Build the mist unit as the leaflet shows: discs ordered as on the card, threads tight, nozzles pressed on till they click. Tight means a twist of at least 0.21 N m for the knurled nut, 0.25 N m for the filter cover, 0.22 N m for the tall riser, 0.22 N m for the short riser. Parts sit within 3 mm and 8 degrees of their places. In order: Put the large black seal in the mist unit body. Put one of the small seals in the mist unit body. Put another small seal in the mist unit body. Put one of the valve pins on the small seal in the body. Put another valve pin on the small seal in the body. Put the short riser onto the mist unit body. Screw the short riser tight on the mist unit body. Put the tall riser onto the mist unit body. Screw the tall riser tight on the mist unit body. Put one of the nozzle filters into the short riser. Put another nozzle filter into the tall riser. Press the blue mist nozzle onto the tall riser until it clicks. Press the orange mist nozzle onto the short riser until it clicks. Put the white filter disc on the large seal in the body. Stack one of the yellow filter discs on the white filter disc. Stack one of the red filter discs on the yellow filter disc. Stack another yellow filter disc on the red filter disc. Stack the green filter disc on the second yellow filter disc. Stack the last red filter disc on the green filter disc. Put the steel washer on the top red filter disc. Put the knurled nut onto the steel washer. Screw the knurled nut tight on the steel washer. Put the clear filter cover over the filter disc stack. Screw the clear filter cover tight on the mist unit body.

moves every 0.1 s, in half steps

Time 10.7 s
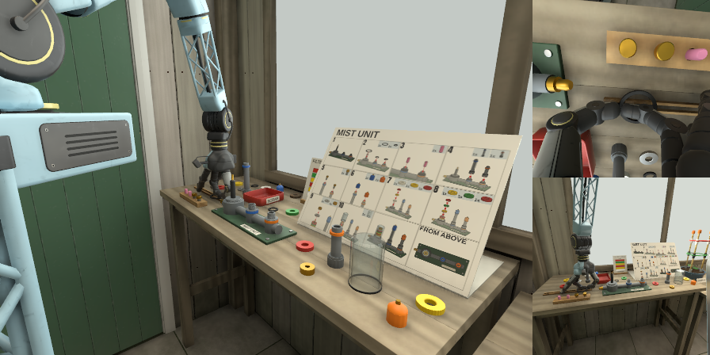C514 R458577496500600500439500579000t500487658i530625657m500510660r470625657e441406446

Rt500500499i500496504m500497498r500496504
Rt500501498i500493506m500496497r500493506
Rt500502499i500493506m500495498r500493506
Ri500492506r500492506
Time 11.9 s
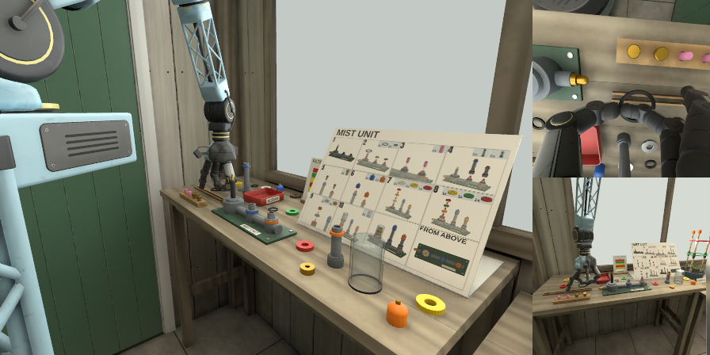C514 R460567492498600498439500580000t500486657i530603672m500509660r470603672e442398440

R533410445490502514500e532440432
R540414434490504516500e540446428
R547428423488504515500e543456431
R549446418488504515500
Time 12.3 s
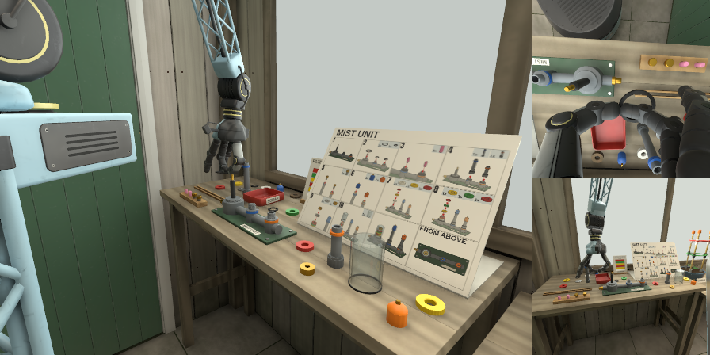C514 R469549478488599492441499581000t500486657i530601673m500509660r470600673e450386424

R547464417488504513500
R545478425491502510500
R540484436494502509500
R531490446
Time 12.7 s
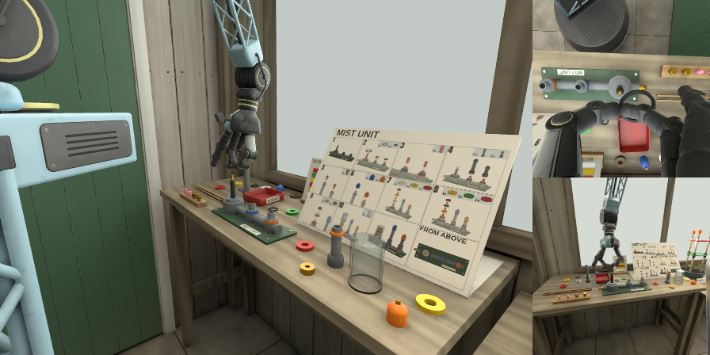C514 R478543462480597487443499582000t500486657i530601673m500509660r470600673e457382414

R523494459497500503500
R512502476
R504510491
R501510498498500499500
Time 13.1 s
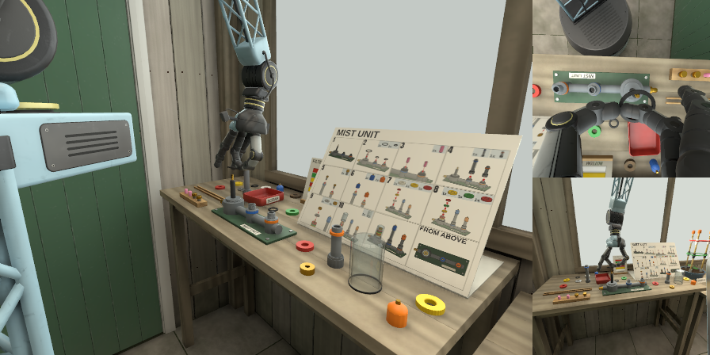C514 R481544456479597486443499582000t500486657i530601673m500509660r470600673e460382412

hold
hold
hold
hold
R499512504m500495496
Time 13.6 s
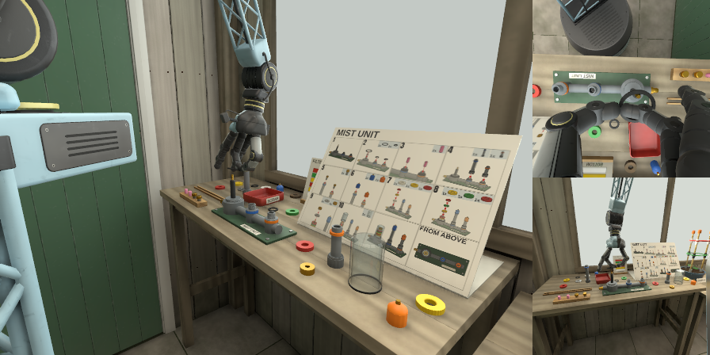C514 R481544456479597485443500582000t500486657i530601673m500509660r470600673e460382412

R497524505
R497536505
R499542502
R500546500
